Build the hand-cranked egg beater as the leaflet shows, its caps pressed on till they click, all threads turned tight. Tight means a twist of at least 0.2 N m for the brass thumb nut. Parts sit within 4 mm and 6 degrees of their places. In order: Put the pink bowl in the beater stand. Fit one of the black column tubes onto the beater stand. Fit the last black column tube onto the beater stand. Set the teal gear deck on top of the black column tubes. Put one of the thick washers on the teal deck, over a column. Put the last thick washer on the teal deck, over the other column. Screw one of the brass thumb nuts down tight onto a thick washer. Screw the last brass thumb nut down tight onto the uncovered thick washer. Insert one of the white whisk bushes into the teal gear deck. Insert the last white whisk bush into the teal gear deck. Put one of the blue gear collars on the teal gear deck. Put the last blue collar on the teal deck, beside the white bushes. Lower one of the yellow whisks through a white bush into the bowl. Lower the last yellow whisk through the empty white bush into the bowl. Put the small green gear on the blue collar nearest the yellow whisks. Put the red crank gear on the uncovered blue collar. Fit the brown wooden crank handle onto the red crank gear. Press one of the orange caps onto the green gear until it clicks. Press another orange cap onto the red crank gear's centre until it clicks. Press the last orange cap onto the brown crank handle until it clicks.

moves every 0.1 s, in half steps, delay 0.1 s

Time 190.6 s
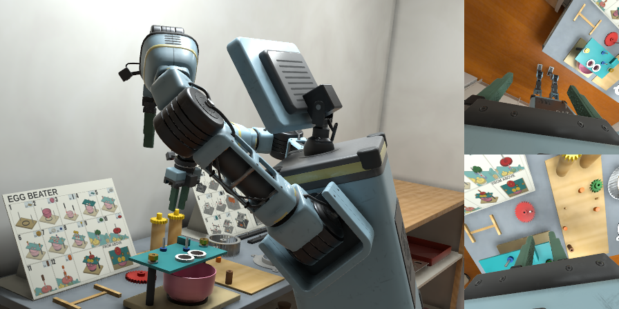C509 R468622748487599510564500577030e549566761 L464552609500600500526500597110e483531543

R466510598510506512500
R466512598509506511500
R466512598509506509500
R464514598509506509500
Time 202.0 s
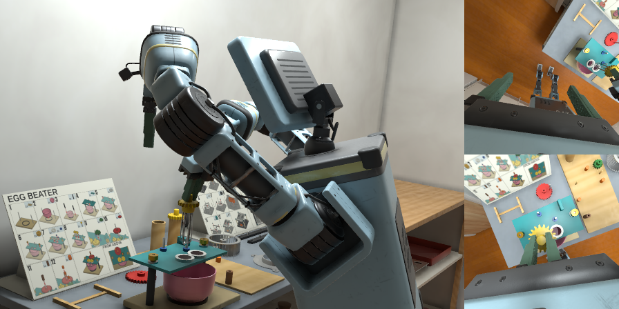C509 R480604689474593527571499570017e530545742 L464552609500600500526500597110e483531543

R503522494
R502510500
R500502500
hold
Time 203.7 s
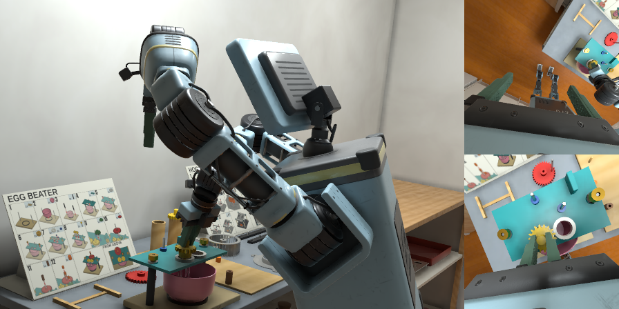C509 R480632689474593527571499570017e523558742 L464552609500600500526500597110e483531543

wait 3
R498500502
R498504502
R500508500
R502510500
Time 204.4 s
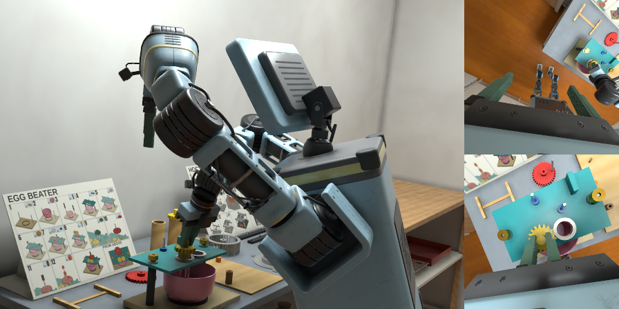C509 R480633689474593527571499570017e522559742 L464552609500600500526500597110e483531543

R500512500
R500512500
R500510500
R500510500
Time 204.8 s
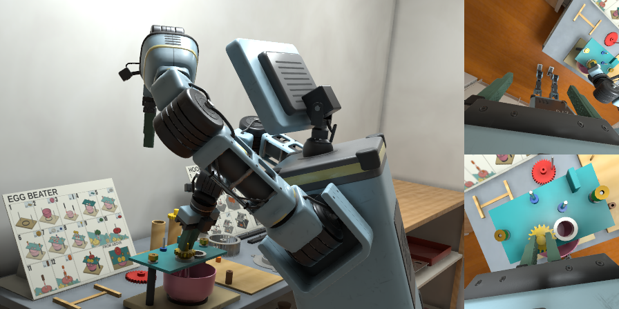C509 R480635689474593527571499570017e522561742 L464552609500600500526500597110e483531543

R500510498
hold
R500502500
hold
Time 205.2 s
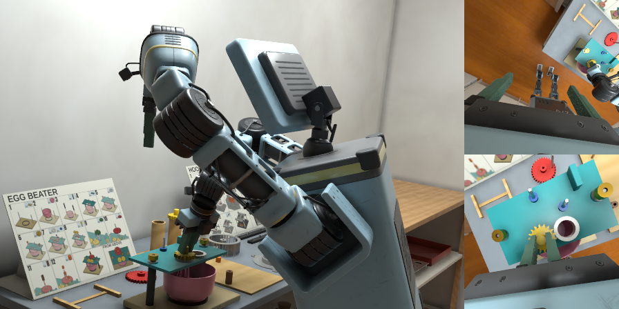C509 R480637689474593527571499570017e521561742 L464552609500600500526500597110e483531543

hold
R500502500500500498510
R500502500500500498508
hold
hold
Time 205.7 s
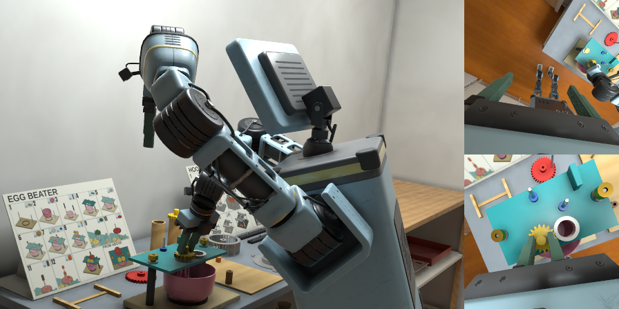C509 R480637689475593527571499570025e521562742 L464552609500600500526500597110e483531543

R500486500
R500462500
R497450518500502500505e526472516
R495458552500504500500e544480532
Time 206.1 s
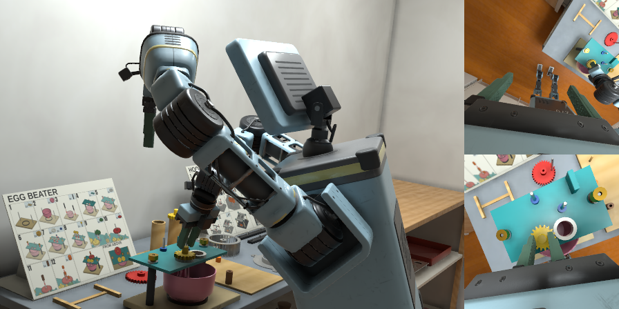C509 R480630690475593527572499570030e524558743 L464552609500600500526500597110e483531543

R489472579500506502500e556496546
R489488595500508500500e561510553
R486490603500510500500e562510547
R486494603500510500500e561514543
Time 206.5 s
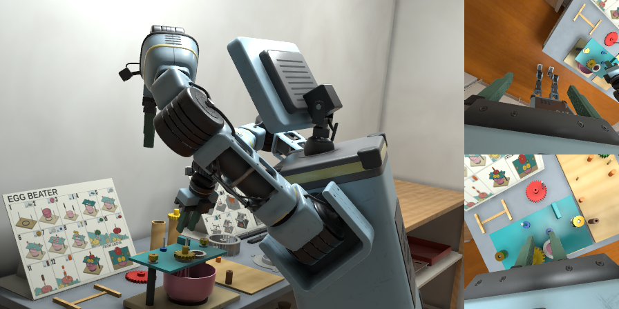C509 R478626713476593528576500565030e537559754 L464552609500600500526500597110e483531543

R484494601500508500500e556516536
R486498601500508500500e552516532
R486498603502508500500e549514527
R486500603502508500500e538516519
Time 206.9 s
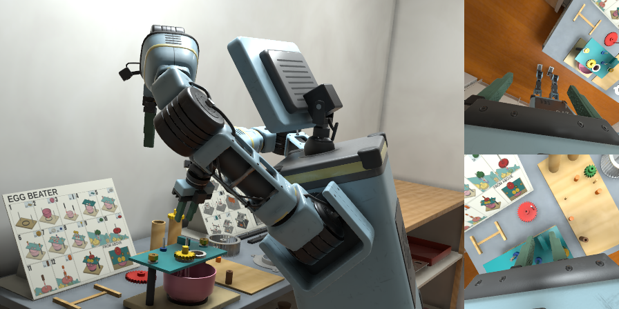C509 R475625736478593529580500560030e549562760 L464552609500600500526500597110e483531543

R486500603500510500500e534516517
R486500603500510500500e530514514
R488502601502508500500e521510509
R486500601502508502500
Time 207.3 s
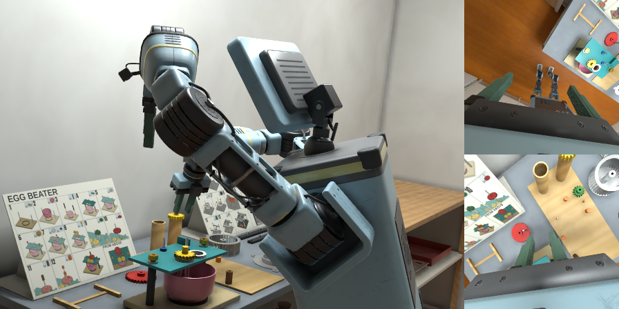C509 R473626755480593530583500555030e555565763 L464552609500600500526500597110e483531543

R486502603502508502500
R488506603500508500500
R486502603500508500500
R486504601502510500500e486502496
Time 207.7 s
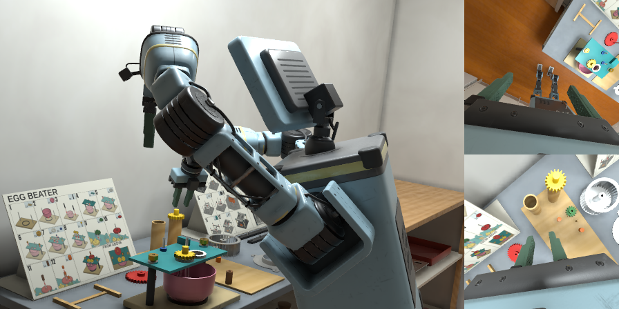C509 R470626779482593531587500550030e556568764 L464552609500600500526500597110e483531543

R486506601502510500500e479502493
R484506601502508500500e471506490
R484510597500508500500
R486512587500508500500
